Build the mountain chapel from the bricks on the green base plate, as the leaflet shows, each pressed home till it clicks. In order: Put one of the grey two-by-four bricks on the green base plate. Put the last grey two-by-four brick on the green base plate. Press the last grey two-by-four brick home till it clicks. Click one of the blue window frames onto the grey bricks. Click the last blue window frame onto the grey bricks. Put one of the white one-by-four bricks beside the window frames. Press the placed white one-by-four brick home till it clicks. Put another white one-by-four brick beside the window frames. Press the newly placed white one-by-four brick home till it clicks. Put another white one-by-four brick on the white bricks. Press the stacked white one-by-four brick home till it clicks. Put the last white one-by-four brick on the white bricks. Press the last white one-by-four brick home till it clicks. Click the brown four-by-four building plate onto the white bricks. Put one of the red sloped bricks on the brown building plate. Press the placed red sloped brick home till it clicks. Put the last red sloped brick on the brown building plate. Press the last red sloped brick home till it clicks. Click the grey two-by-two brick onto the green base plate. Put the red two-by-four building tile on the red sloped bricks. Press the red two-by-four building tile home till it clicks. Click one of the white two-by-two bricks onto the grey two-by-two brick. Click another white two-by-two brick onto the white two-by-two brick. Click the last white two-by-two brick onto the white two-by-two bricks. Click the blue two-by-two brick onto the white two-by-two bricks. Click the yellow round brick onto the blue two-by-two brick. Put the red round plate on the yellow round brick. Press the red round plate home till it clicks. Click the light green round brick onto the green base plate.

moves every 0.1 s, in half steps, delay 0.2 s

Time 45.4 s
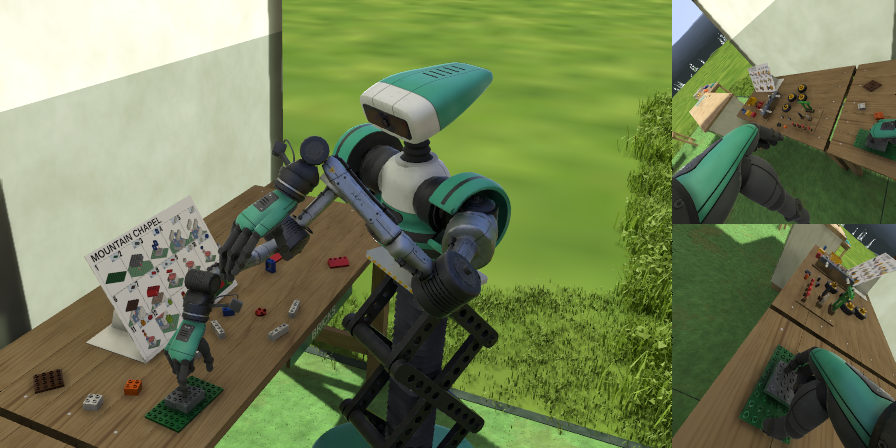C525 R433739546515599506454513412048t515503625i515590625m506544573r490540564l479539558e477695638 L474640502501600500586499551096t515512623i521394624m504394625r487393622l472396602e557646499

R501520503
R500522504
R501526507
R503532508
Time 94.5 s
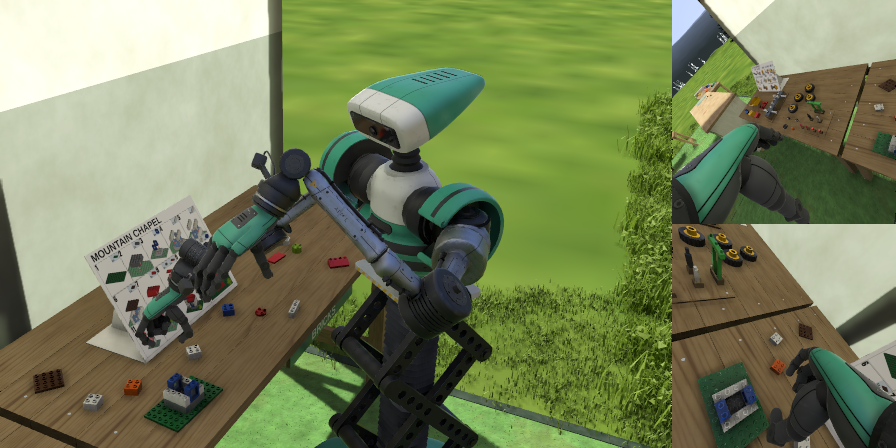C525 R416719554515598491402513482031t517515610i516578610m506543574r490540566l479539560e463692637 L466640486501600500586499551096t515512623i521394624m504394625r487393622l472396602e551646483

R554500586500424504500t501504499i501495500
R559502580498424504500i500496500e516476619
R561502576499424502500i500498500
R563500572499426502500t500501500
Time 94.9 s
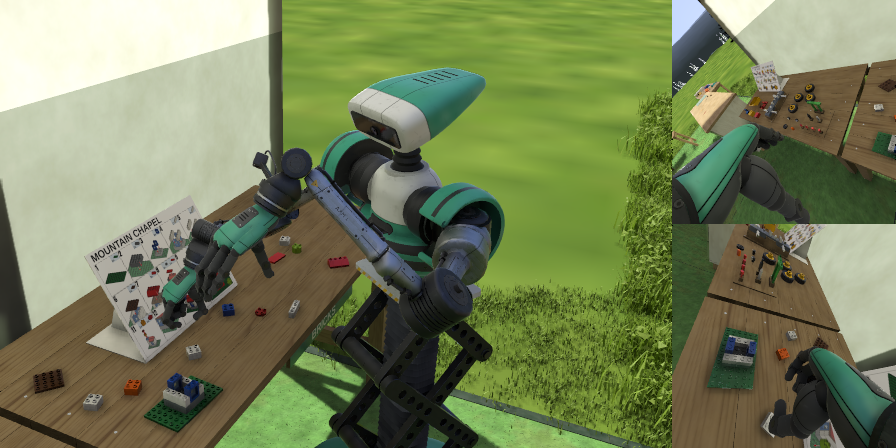C525 R425719573512599500424509435017t517524607i517569608m506543574r490540566l479539560e464693664 L467640486501600500586499551096t515512623i521394624m504394625r487393622l472396602e551646483

R566500571499426502500t500504500
R566502571499424502500t500502499i501497499
R565502573497424501500t500501500i500499500
R565502573496424500500t500501499i500498499
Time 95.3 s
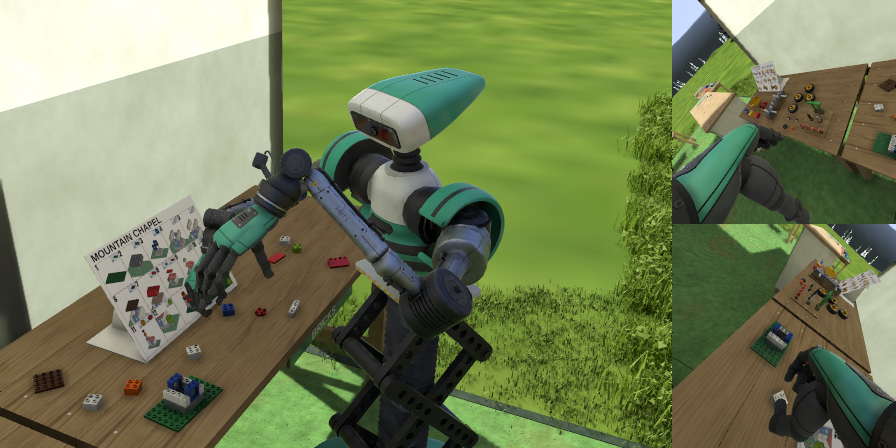C525 R437719588507600505467507406014t517526606i517567608m506543574r490540566l479539560e468685684 L467640486501600500586499551096t515512623i521394624m504394625r487393622l472396602e551646483

R565502573496426500500t500501500i499501500
R567504574496426500500i500501500
R567506577496424500500
R569510578496424498500
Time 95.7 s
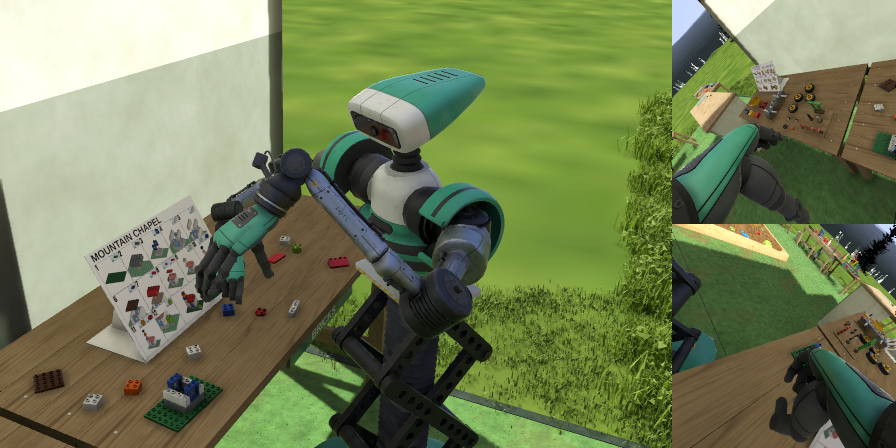C525 R451720602501600505519505402012t517527606i517566607m506543574r490540566l479539560e474673699 L467640486501600500586499551096t515512623i521394624m504394625r487393622l472396602e551646483

R572516581496424498500
R573522584496424498500
R575534589496426498500
R576548587497428496500
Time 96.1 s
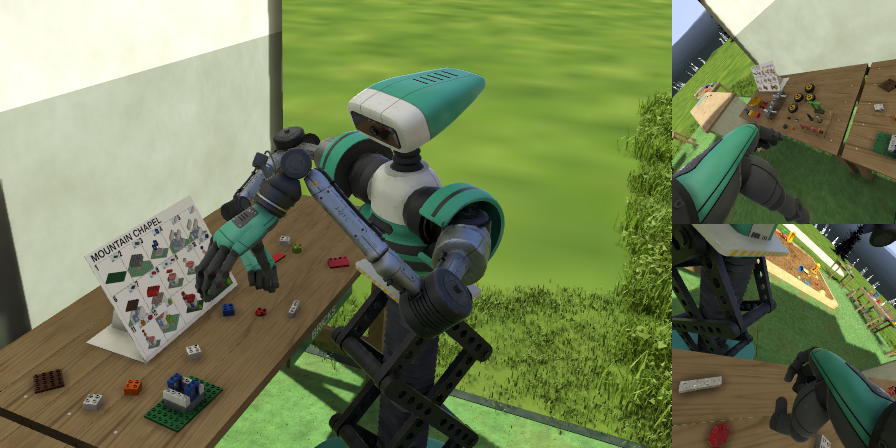C525 R465723618498600502567503426013t517527606i518566607m506543574r490540566l479539560e477655707 L467640486501600500586499551096t515512623i521394624m504394625r487393622l472396602e551646483

R566566576499434497500
R547580558499442497500
R527576535499462497500
R513560515501480498500
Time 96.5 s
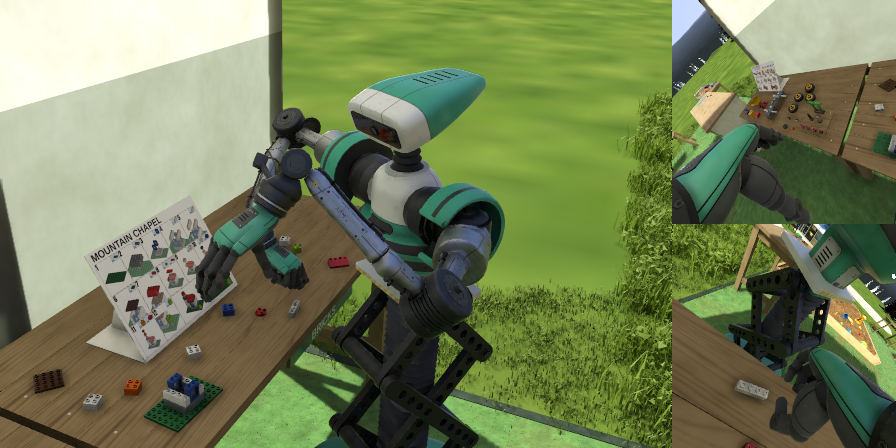C525 R479734633498600499594502466013t517527606i518566607m506543574r490540566l479539560e477642707 L467640486501600500586499551096t515512623i521394624m504394625r487393622l472396602e551646483

R505532504
R502512501
hold
hold
